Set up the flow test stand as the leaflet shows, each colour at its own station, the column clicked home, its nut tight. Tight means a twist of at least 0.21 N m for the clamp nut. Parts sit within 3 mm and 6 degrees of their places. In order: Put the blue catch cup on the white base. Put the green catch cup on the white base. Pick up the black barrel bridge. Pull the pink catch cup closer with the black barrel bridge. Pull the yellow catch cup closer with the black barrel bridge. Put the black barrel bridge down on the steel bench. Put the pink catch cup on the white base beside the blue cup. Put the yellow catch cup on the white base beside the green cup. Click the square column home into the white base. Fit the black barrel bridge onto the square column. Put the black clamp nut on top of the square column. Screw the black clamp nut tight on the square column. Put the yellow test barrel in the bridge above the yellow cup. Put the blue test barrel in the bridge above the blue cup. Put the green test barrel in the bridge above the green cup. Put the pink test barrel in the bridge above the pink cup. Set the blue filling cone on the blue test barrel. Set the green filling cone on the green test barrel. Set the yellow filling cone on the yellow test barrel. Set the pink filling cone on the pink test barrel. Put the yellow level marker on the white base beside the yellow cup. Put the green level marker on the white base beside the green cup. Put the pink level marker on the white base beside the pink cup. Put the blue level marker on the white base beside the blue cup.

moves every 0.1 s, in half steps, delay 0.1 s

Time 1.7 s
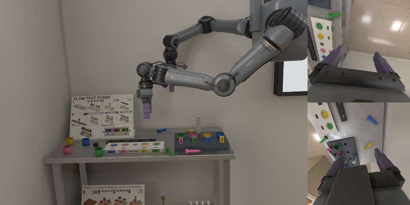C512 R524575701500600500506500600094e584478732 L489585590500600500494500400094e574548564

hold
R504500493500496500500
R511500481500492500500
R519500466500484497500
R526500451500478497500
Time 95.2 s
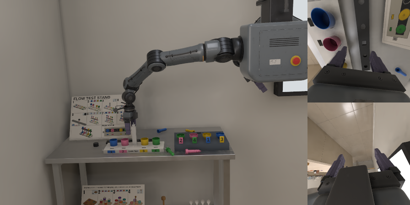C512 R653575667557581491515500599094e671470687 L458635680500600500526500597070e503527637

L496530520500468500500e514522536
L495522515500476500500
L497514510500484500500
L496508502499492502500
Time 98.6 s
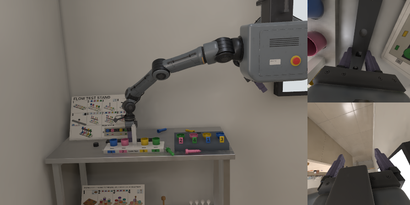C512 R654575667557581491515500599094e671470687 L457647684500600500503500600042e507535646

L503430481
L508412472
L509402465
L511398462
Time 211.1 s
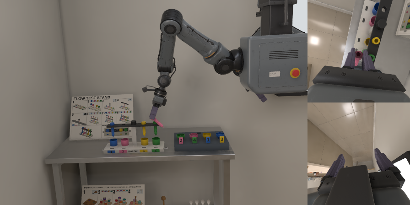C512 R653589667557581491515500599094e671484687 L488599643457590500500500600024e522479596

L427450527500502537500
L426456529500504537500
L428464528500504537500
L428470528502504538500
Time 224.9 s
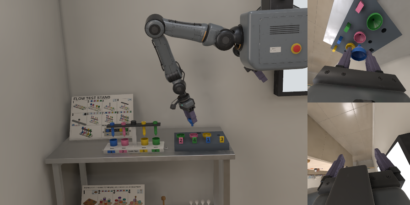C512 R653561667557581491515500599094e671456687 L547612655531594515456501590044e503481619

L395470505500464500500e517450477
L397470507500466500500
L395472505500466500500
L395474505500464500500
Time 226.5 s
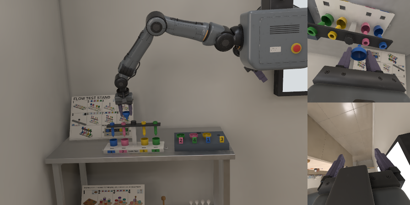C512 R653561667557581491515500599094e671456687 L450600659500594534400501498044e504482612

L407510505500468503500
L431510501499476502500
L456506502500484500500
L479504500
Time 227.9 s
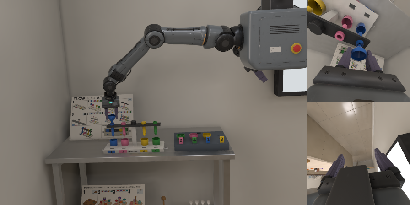C512 R653561667557581491515500599094e671456687 L434604660492594534402500479044e501494617

L500508500
L498508499
L500510500
L500510500
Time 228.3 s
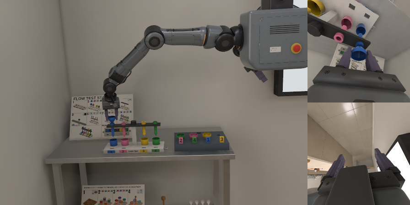C512 R653561667557581491515500599094e671456687 L434606660492594534402500479044e501495617

hold
L500502500
hold
hold
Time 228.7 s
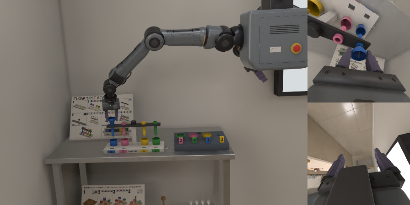C512 R653561667557581491515500599094e671456687 L434608660492594534402499479044e501496617

L500500500500500500518
hold
hold
hold
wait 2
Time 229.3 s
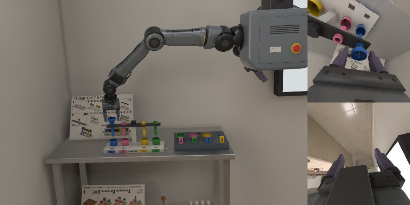C512 R653561667557581491515500599094e671456687 L434608660492594534402499479062e501496617

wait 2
L501490498
L501480496
L506468492498502499500
L518460491498506499512
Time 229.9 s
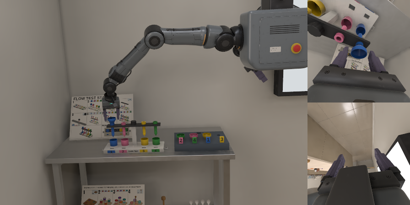C512 R653561667557581491515500599094e671456687 L434605660492594534402499479062e501494617

L542466494496512499500
L568482495493520499500
L590498496491526498500
L603508496490532499500
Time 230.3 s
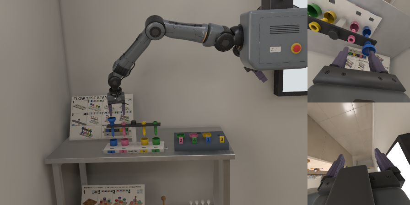C512 R653561667557581491515500599094e671456687 L448599658497595530400499493072e504480612

L609514498490534499500
L610516497487534500500
L608516497487534500500
L608516497489532501500
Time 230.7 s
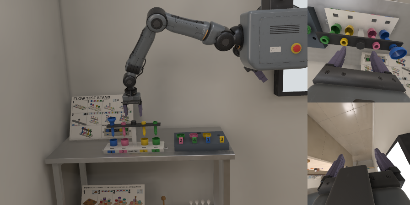C512 R653561667558581491515500599094e671456687 L472602658504598521402499519074e506473613

L606514496490532502500
L607516494490534502500
L608516497489534504500
L605516497489532504500
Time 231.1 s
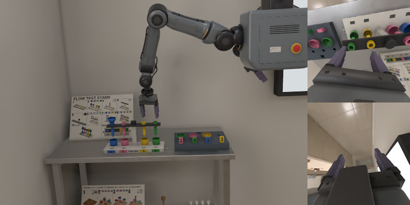C512 R653561667557581491515500599094e671456687 L496606657505599512410499543074e507470615

L602522498489532504500
L600530496490532505500
L593544498493530505500
L584556498493526505500
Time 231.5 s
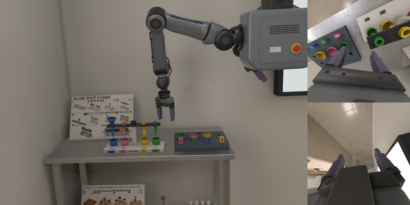C512 R653561667558581491515500599094e671456687 L517612656503600505423500563074e504477619

L571566497493522505500
L559570498495518503500
L543556499497512503500
L524534500497508503500
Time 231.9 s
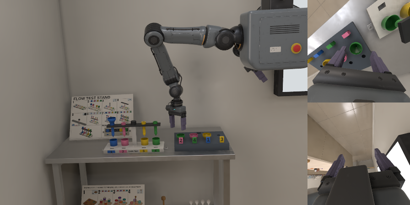C512 R654561667558581491515500599094e671456687 L531626656501600500432500573074e501495622

L510516501
hold
hold
hold
L500510500
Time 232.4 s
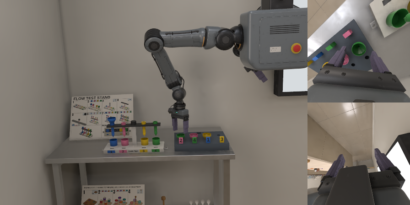C512 R653561667557581491515500599094e671456687 L532628656500600500434500575074e501498623

L500522500
L501532498
L498534499
L500528500
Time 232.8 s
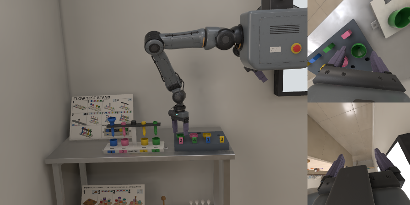C512 R653561667557581491515500599094e671456687 L532634656500600500433500575074e501504623

L500518500
L500510500
hold
hold
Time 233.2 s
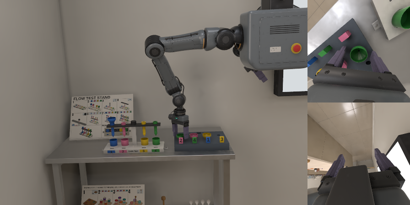C512 R653561667557581491515500599094e671456687 L532637656500600500433500575074e501506623

L500500500500500500465
hold
hold
hold
hold
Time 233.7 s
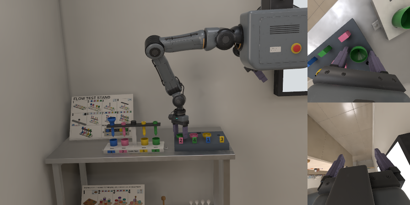C512 R653561667557581491515500599094e671456687 L532637656500600500433500575048e501506623

hold
hold
hold
L500494500500500500494
L500488500
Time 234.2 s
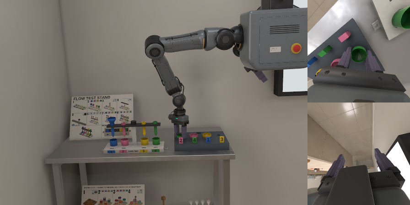C512 R653561667557581491515500599094e671456687 L532637656500600500433500575044e501506623

L500478500
L498468499
L493460499
L483452501
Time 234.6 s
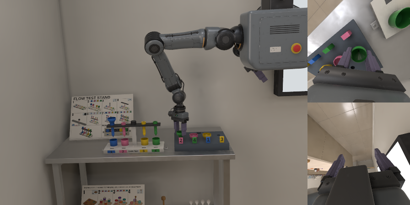C512 R653561667557581491515500599094e671456687 L531630656500600500433500575044e501499623

L466444500
L449438501
L438434502
L431432501
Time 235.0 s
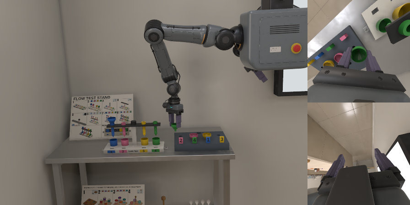C512 R653561667557581491515500599094e671456687 L521617656500600500433500575044e503483621

L428432499
L425436499
L425452499
L429470500
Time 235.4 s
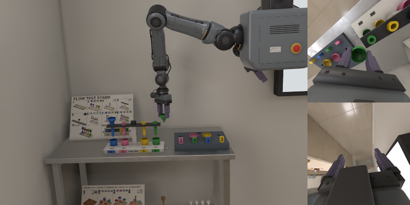C512 R653561667557581491515500599094e671456687 L505603656500600500433500575044e507469618

L445488500
L463498500
L483502499
hold
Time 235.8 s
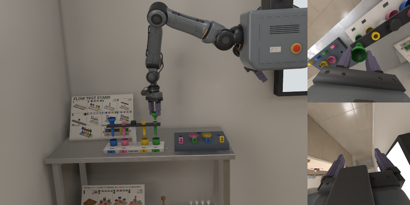C512 R653561667557581491515500599094e671456687 L496602656500600500433500575044e507468617

hold
hold
L500502500
L500506500
L500510500
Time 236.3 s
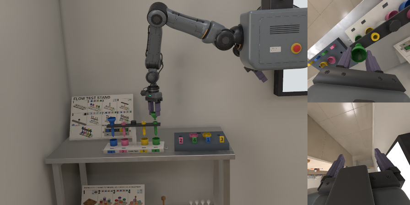C512 R653561667557581491515500599094e671456687 L496602656500600500433500575044e507469618

L500512500
L500510500
L500510500
L502510501
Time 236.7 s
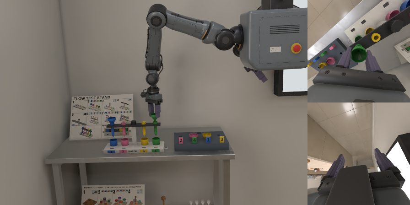C512 R653561667557581491515500599094e671456687 L496605656500600500433500575044e506471618

L502510501
L500510500
L498510499
L500508500
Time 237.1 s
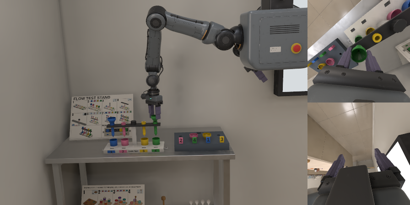C512 R653561667557581491515500599094e671456687 L496607656500600500433500575044e506472619

hold
hold
hold
L500500500500500500518
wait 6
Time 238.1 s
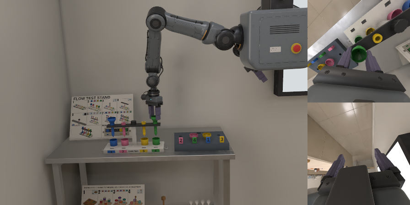C512 R653561667557581491515500599094e671456687 L496608656500600500433500575046e505473619

hold
hold
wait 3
L500492500
L500480500
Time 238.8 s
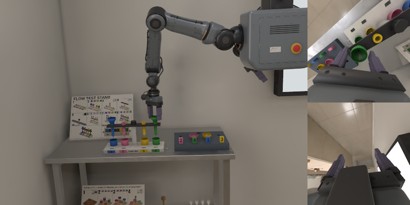C512 R653561667557581491515500599094e671456687 L496607656500600500433500575062e506472619

L504468501
L513462500500504500512
L535470499500512500500
L558486497500518500500
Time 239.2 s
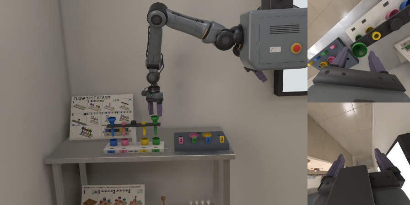C512 R653561667557581491515500599094e671456687 L498600656500600500435500576062e508466617

L579508497500524500500
L592524497500528500500
L596536498500530500500
L596542498500530500500
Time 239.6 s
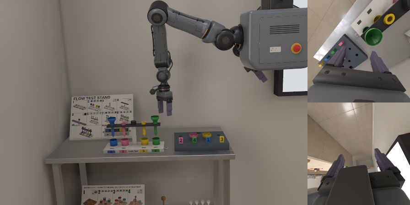C512 R653561667557581491515500599094e671456687 L516603655499600500451500587074e507470619

L595544497500528500500
L595544497500528500500
L593546498500530500500
L593546498500530500500
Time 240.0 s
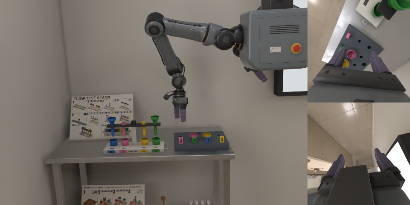C512 R653561667557581491515500599094e671456687 L537613655499600500471500596074e502488623

L593546498500528500500
L593546495500528500500
L590542496500528500500
L581538498500526500500
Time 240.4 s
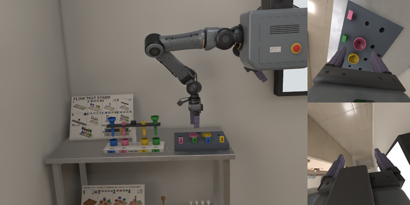C512 R653561667557581491515500599094e671456687 L558623654500600500493500600074e502515625

L558530500500518500500
L535518499500510500500
L517508499
L506502500500502500500
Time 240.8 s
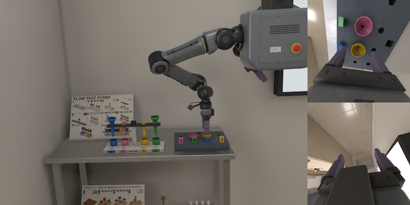C512 R653561667557581491515500599094e671456687 L569628654500600500505500600074e506528626

hold
hold
hold
L500512500
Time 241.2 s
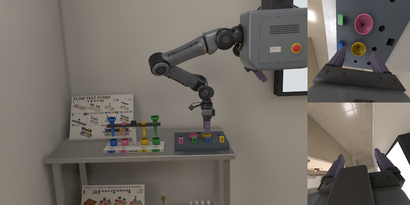C512 R653561667557581491515500599094e671456687 L569628654500600500506500600074e506528626

L498522499
L498530499
L500534500
L502530501
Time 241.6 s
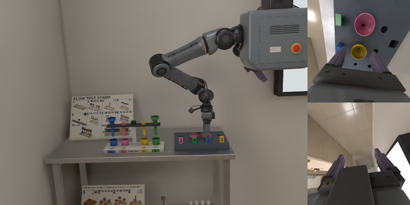C512 R653561667557581491515500599094e671456687 L569634654500600500506500600074e506530626

L500518500
L498508499
hold
hold
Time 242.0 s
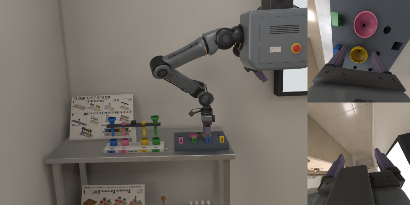C512 R653561667557581491515500599094e671456687 L569637654500600500506500600074e507532625

L500500500500500500465
hold
hold
hold
hold
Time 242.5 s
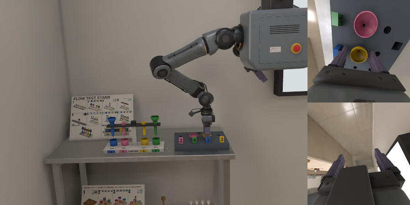C512 R653561667557581491515500599094e671456687 L569637654500600500506500600051e507532625

hold
hold
hold
hold
L500500500500500500494
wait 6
L500494500
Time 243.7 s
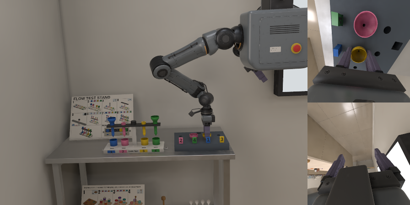C512 R653561667557581491515500599094e671456687 L569637654500600500506500600044e507532625

L500486500
L499474502
L497464500
L484458500500498500500
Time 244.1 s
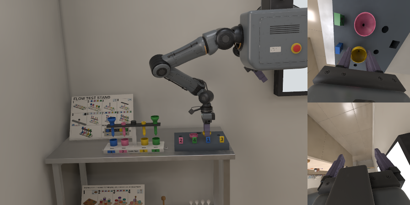C512 R653561667557581491515500599094e671456687 L569632654500600500506500600044e506529626

L467454501500494500500
L442450503500490500500
L422448505500486500500
L410448504500486500500
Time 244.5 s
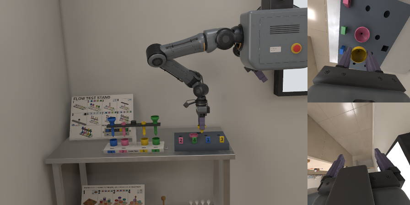C512 R653561667557581491515500599094e671456687 L557621654499600501498499600044e501510625

L405450503500484500500
L405450503498484499500
L404450502498484499500
L402450504500484500500
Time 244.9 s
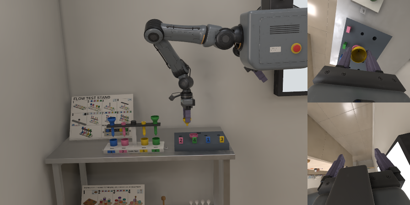C512 R653561667557581491515500599094e671456687 L536610655500600500487500599044e503481623

L402450504500484500500
L405450503500484500500
L404452505500484500500
L402458504500484500500
